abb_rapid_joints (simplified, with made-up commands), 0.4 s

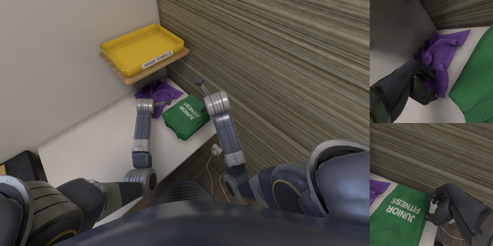R joints -5 12 -12 114 -20 -98 74, 471 -152 981, 23 32 -92, 57 -81 -14, 31, tips 15 24 124, 21 70 126, 4 70 125, -12 71 121, -28 73 109. L joints -34 25 32 74 -22 -56 14, 585 126 845, 3 0 -100, -99 -14 -3, 39, tips 13 -19 123, 23 -74 126, 3 -73 126, -12 -73 122, -28 -75 109. Torso joints 665. Base. Head -6 60. Camera 100 -7 1510, 49 -5 -87, -11 -99 0
T_ROB_R: MoveAbsJ [-5.2,12.5,-12.3,113.9,-20.1,-97.7,73.6], v10, fine, tool0;
T_ROB_R: g_MoveTo 31.3;
T_ROB_R: Set_thumb [14.8,23.7,124.2];
T_ROB_R: Set_index [20.8,70.1,125.7];
T_ROB_R: Set_middle [3.8,69.8,125.2];
T_ROB_R: Set_ring [-12.1,70.7,121.4];
T_ROB_R: Set_little [-27.6,72.9,109.4];
T_ROB_L: MoveAbsJ [-34.4,24.6,32.1,73.5,-21.5,-56.5,13.9], v10, fine, tool0;
T_ROB_L: g_MoveTo 39.2;
T_ROB_L: Set_thumb [13.2,-19.3,123.2];
T_ROB_L: Set_index [22.5,-73.8,126.0];
T_ROB_L: Set_middle [3.4,-73.3,125.6];
T_ROB_L: Set_ring [-12.5,-73.0,121.8];
T_ROB_L: Set_little [-28.1,-75.2,109.4];
Set_torso [665.5];
Set_base [0.0,0.0,0.0];
Set_head [-6.1,60.0];

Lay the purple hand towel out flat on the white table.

T_ROB_R: g_MoveTo 31.1;
T_ROB_R: Set_thumb [14.8,24.1,124.8];
T_ROB_R: Set_index [20.8,69.9,125.9];
T_ROB_R: Set_middle [3.9,70.0,125.2];
T_ROB_R: Set_ring [-12.2,70.6,121.5];
T_ROB_R: Set_little [-27.5,72.8,109.4];
T_ROB_L: MoveAbsJ [-34.3,25.3,32.2,71.8,-22.8,-56.2,15.4], v20, fine, tool0;
T_ROB_L: g_MoveTo 37.8;
T_ROB_L: Set_thumb [14.7,-20.4,124.8];
T_ROB_L: Set_index [21.1,-72.5,125.6];
T_ROB_L: Set_middle [3.5,-73.5,125.5];
T_ROB_L: Set_ring [-12.6,-73.2,122.0];
T_ROB_L: Set_little [-28.0,-75.5,109.3];
